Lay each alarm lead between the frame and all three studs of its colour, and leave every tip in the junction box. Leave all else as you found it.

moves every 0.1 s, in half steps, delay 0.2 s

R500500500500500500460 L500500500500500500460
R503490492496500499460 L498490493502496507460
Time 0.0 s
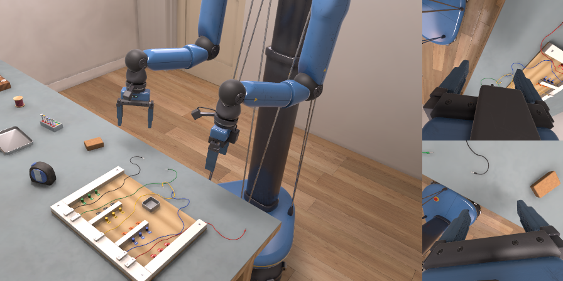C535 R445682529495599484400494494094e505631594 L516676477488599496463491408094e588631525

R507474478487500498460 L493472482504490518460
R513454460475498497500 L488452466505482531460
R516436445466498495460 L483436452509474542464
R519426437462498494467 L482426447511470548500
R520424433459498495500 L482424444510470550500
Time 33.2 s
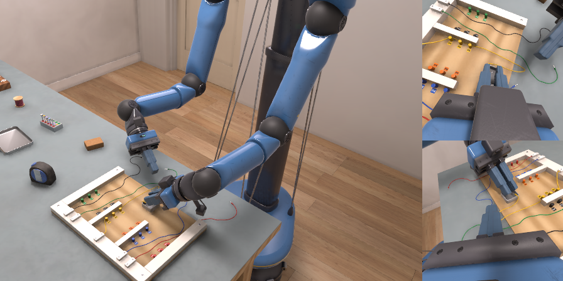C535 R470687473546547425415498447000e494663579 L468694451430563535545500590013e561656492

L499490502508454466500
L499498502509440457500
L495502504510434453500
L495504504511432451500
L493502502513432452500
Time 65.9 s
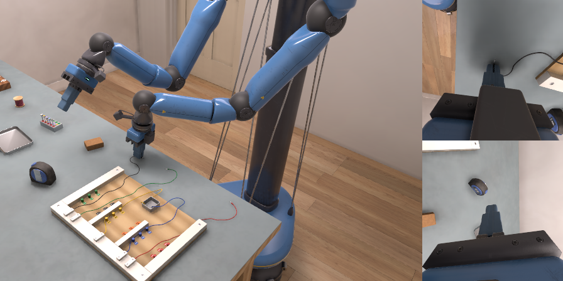C535 R397649496455569443458427446000e474654571 L450702511485599508451500413002e537650519

hold
L504492498
L508478496
R501502498 L518460493504502505500
R505504494 L532450491507506510500
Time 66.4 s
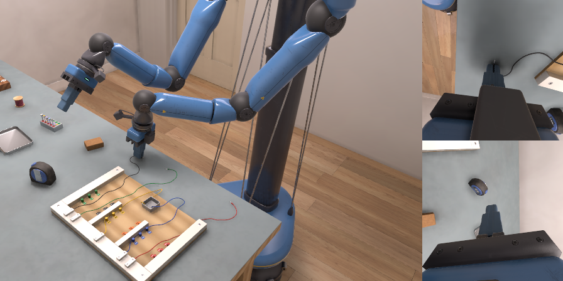C535 R396649496455569443458427446000e474654570 L450700511485599508451500413002e537650518

R514516481 L560454487516514525500
R525530466 L582462484525518536500
R538548446 L596474482531518543500
R544562431 L599482481533516547500
R549570424 L594488485532510544500
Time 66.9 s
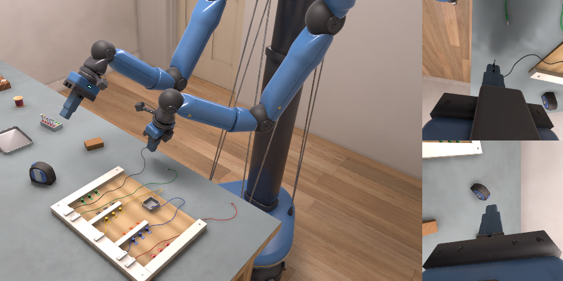C535 R400654490455569443458427446000e476655570 L465689507466591524443501418002e554659516

R549572424 L582492491528506536500
R550572425 L556496502517502520500
R549572424 L530498510507500508500
R549570424 L515498514
R545566429 L512500511
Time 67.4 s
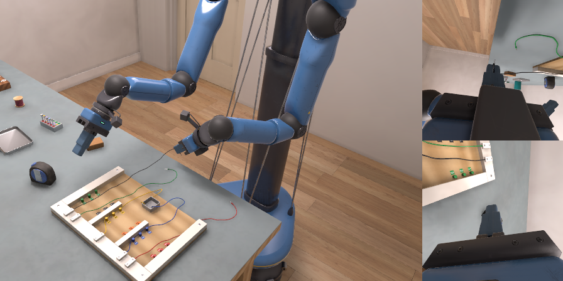C535 R413674469455569443458427446000e485656565 L485687505443569545438500422002e582667521

R533544449
R519522474
R509508492
L500498503
R500498500
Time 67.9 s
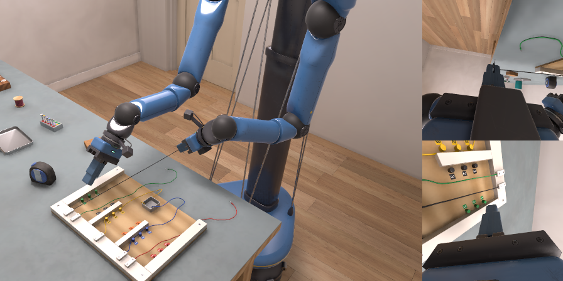C535 R422687456455569443458427446000e488654559 L487687506443568546437500422002e585668523

hold
R501500498
R502508497
R505516496 L502500501
R509526494
R513534490
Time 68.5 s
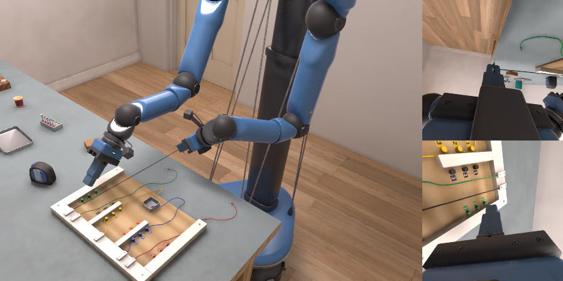C535 R422687455455569443458427446000e488654558 L487687506443569546437500422002e584668523

R516526485497498500500 L500500500
R520512483 L498500499
R520504480500500500500 L497502498
R518500476 L495502496
R516502472 L493502492
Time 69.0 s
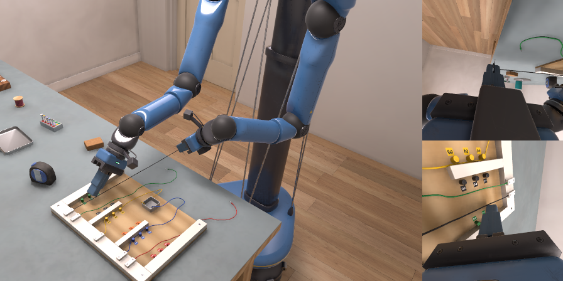C535 R426694452455568442458427446000e489654557 L487687506443569546437500422002e584667523

R511502471 L491502488
R510502470 L491502486
R509502472 L490502483
R503502472 L490502480
R500502473 L489502482
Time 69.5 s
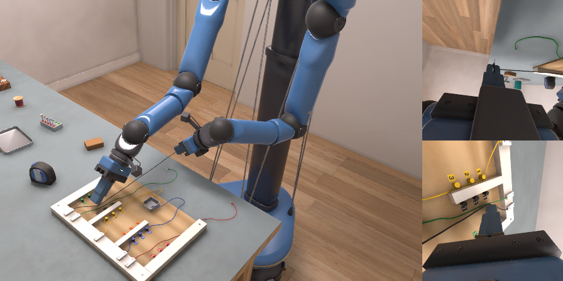C535 R430695444455568442458427446000e489650551 L485688504443568546437500422002e582667521

R501502476 L490502483
R500504480 L491504486
R498508486 L491506488
R497510490 L494508491
R498510493 L495508494
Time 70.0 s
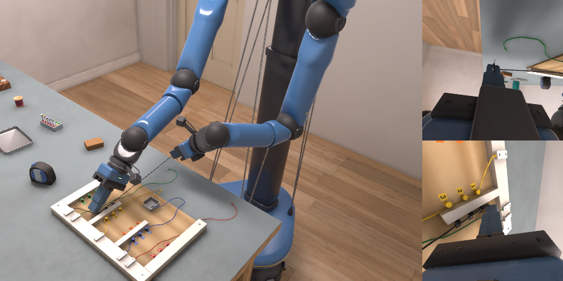C535 R430696437455568442458427446000e487644544 L482689499443568546437500422002e578667518

R496512495 L494510495
R498510496 L498524499
R498504496 L502536504
R496502502 L507532510
R492502507 L510522513
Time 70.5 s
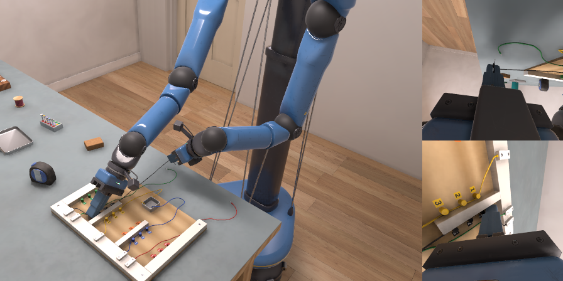C535 R429699435455568442458427446000e486641541 L480692497443568546437500422002e577666517

R487500510 L513512512
R486496515 L513502512
R490488523 L509500512
R499474529
R507454530
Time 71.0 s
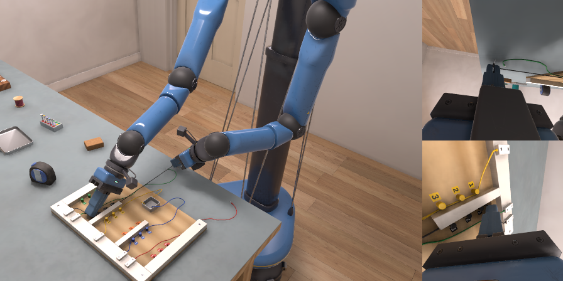C535 R427699437455568442458427446000e486642543 L483698500443568545438500422002e581667520

R511440528 L502498501
R508442523
R502454517
R498474509
hold
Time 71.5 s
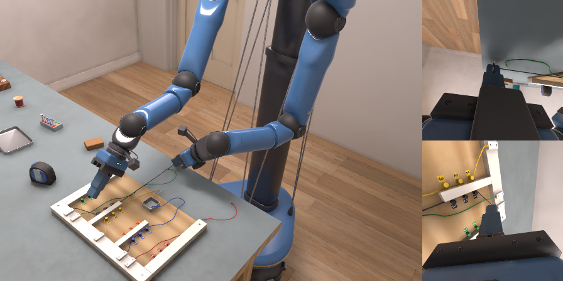C535 R428687445455568442458427446000e488650551 L483698500443568546437500422002e581667520

hold
hold
hold
R521502516493500482500 L496498505
R542506531487500460500 L488498509
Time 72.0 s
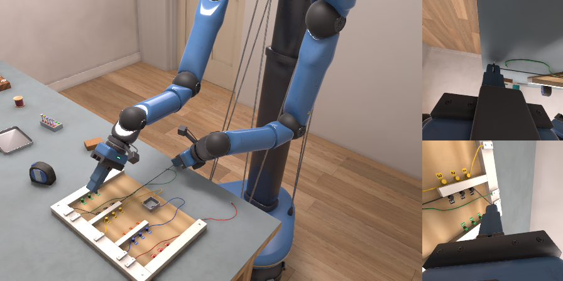C535 R428683446455568442458427446000e488650552 L483698500443568546437500422002e581667520

R563512549483500440500 L480500513
R579516561477500423500 L476500515
R586518569473500415500 L475498514
R587516570472500414500 L475498514
R584518565475500417500 L480498513
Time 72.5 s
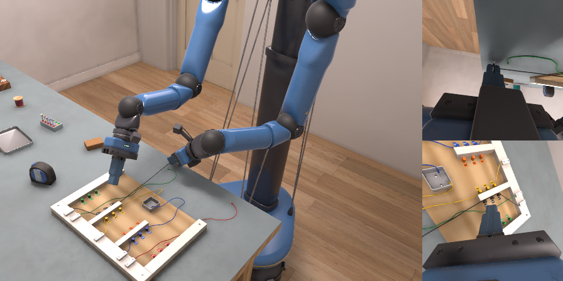C535 R443686457491572431426449456000e490657563 L479698503443569546437500422002e579667519

R576522559477498423500 L486498509
R554528545483500445500
R531536528490500470500
R516540515495498486500 L507500490
R505538506 L517500478
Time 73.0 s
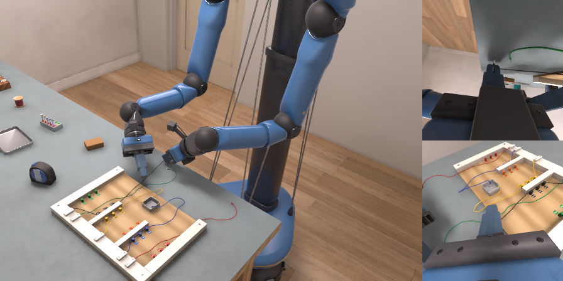C535 R462693472530549418407495463000e495664581 L474698506443569546437500422002e577666519

R503526502 L532500454
R502512501 L547500433
L556498422
L551492421499498502500
L528474426499490504500
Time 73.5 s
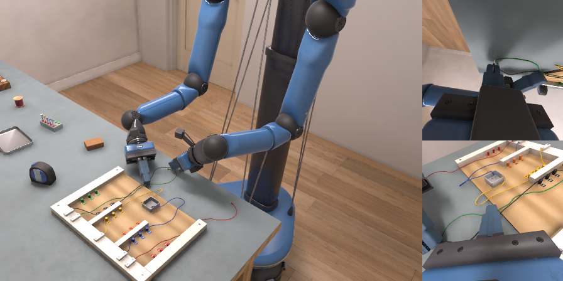C535 R463699474533546418408498462000e496665582 L483697494443568546437500422002e578666517

L503454430502482507500
L480444430503472512500
L465448429504464515500
L452466427506458522500
L443490425509454524500
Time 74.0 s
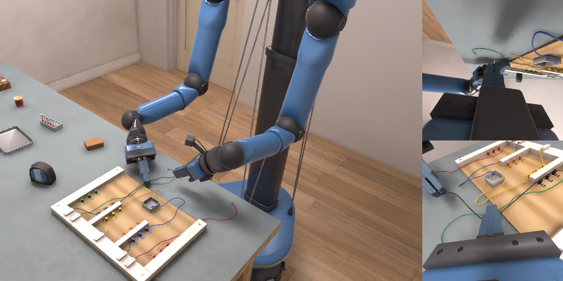C535 R463699474533546418408498462000e496665582 L485687474431563536451497413002e577666512

L437512433510456523500
L439522445508464519500
L452522457505476514500
L471516469502486507500
L487510480
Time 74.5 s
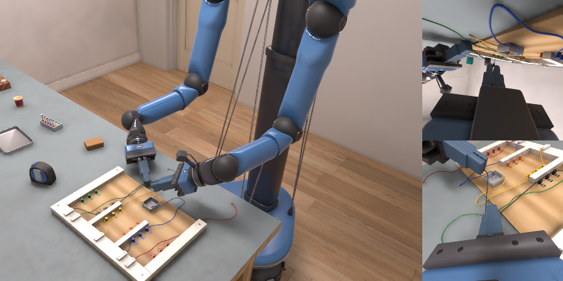C535 R463699474533546418408498462000e496665582 L470688456412546512486500401002e575665509

L497504488
L500500490
hold
L501498496
hold
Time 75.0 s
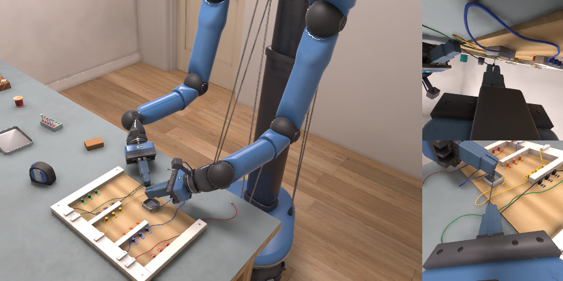C535 R463699473532546417407498462000e496665582 L467690452411544510490501401002e572664507

hold
R500500500
R498492496
R494474501 L501500498
R491456506 L502504501
R492450511 L502506501
R494452515 L502510501
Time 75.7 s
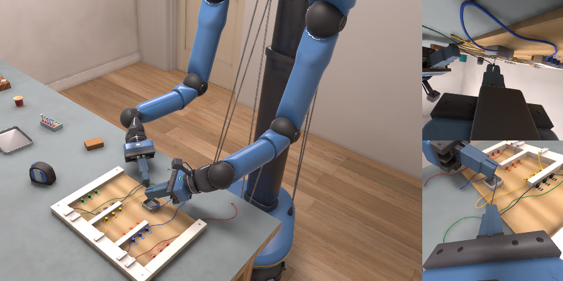C535 R462695473533547418408498462000e496664582 L467690452411544509490500400002e573664507

R496468512 L500514500
R498484506 L500516500
L500510500
L500502500500500500511
L500500503
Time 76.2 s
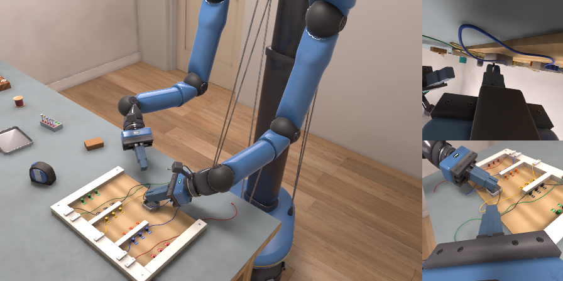C535 R461687476533547418408498462000e496665583 L467693452411544509490500400002e573664507

hold
hold
hold
hold
hold
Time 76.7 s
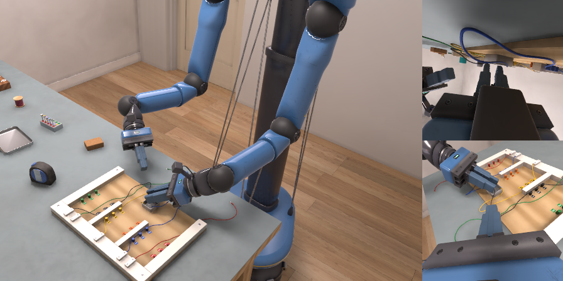C535 R461687476533547418408498462000e496665583 L467693452411544509490500400013e573664507

R522500497502498501540 L500490500
R547502490503494502540 L501480498
R572502484506488502540 L504470495498500499500
R589504481508486503540 L509462492495500496487
R597504480506486505540 L520456477486500492500
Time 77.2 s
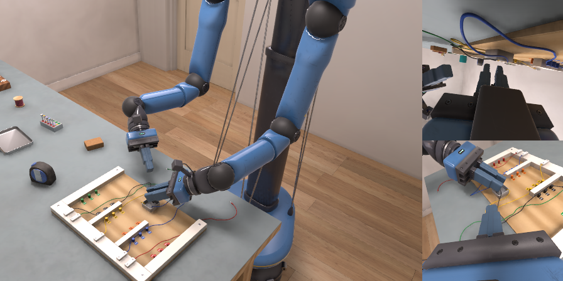C535 R468687474535549420409498459003e497665583 L467690452411544509490500400013e573664507

R600504480506484505532 L531456461476502485500
R600504480508484503500 L544454448470502480500
R597504480509484504500 L550454440467500478500
R597504480509484504500 L552456437464500475500
R599504481508484503500 L553456435464502475500
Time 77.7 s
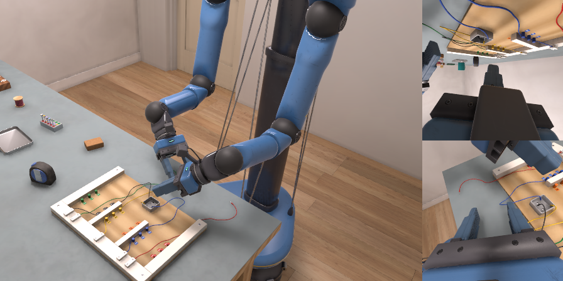C535 R495689469544556430416498446057e502665582 L475678442417556499488482402000e572663504

R599504481508484503500 L553456435464502475500
R594502480508484503500 L553456435464500475500
R582502484508486503500 L552456437464500475500
R561502488505490504500 L553458435464500475500
R534500495 L553458435464502475500
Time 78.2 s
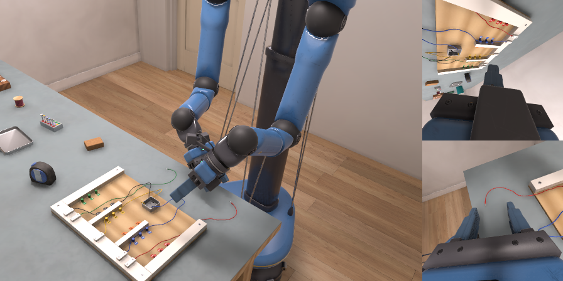C535 R521690463551563441425500434057e506664576 L490666424432569478480453414000e571661498

R511500498 L553458435464502475500
L553456435464500475500
L552458437464500475500
L549462441467500478500
L540470453473500483500
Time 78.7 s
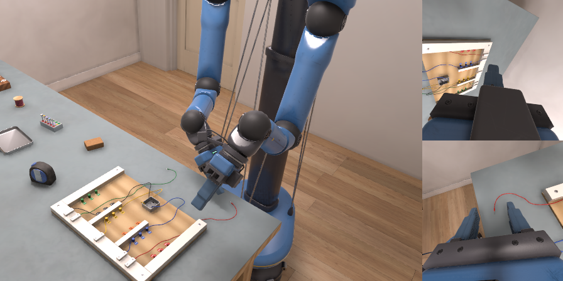C535 R528690462552564444427500432057e508664573 L505655406448571454465433435000e569658491

L522482474484500491500
L507492490
hold
hold
hold
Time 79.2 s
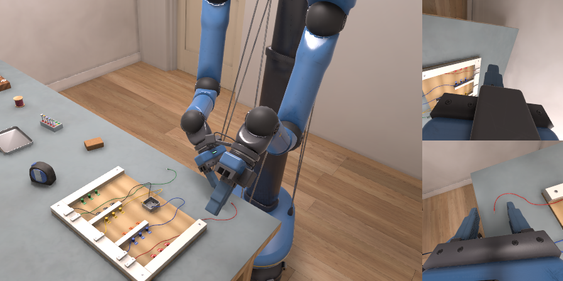C535 R528690462552564444427500432057e508664573 L512649398455568443458427446000e569657488

R500498500
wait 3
R504506495513502510460
R508514489526504522460
R515522484541506533460
R518530479549510541500
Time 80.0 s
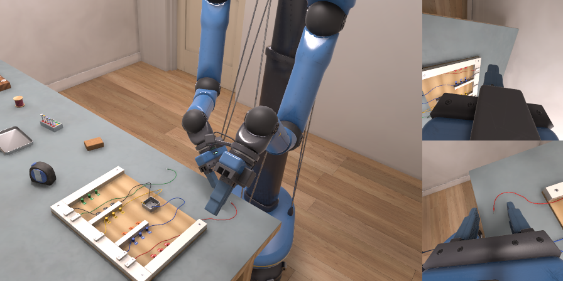C535 R528691461548570448426500432057e508663571 L512649398455568443458427446000e569657488

R518530479549510544463
R515528484546508539500
R510524490533506527500
R505522496516504515500
R502516501505502506500
